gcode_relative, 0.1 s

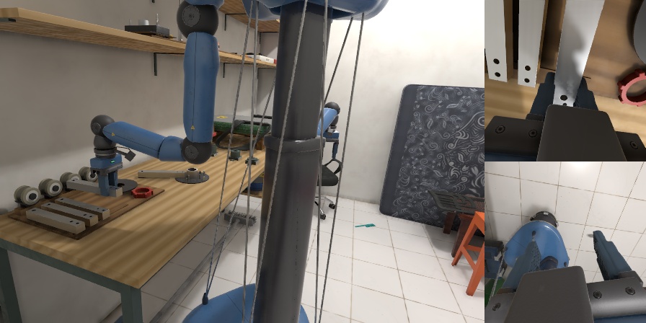R 200 -522 128, 0 0 -100, -57 -82 0, 76. L 296 447 81, -1 0 -100, 63 -78 -1, 30. Base. Camera -716 576 483, 80 -53 -29, -54 -84 5

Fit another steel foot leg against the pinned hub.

T2 G91 G1 X13.7 Y-21.2 Z2.5 A-0.4 B-0.1 C6.6 S0.0
